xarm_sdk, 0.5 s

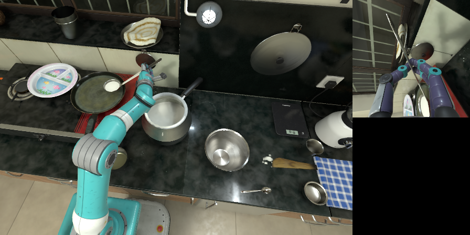R 695 -54 303, 96 17 -23, -15 -37 -92, 0, tips 0 -5 121, 10 3 122, -10 8 123. Camera 109 -258 895, 51 6 -86, 13 -99 1
arm.set_servo_cartesian([695.3, -53.9, 303.4, -103.9, -19.2, -75.2])
arm.set_gripper_position(0)
arm.move_thumb(0.0, -4.7, 120.8)
arm.move_index(9.7, 2.8, 121.8)
arm.move_middle(-9.7, 7.9, 122.7)

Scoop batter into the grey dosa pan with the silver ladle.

arm.set_servo_cartesian([726.3, 19.7, 344.0, -102.7, -36.4, -66.9])
arm.move_thumb(0.0, 21.5, 101.8)
arm.move_index(9.7, -13.2, 112.8)
arm.move_middle(-9.7, -23.1, 100.7)
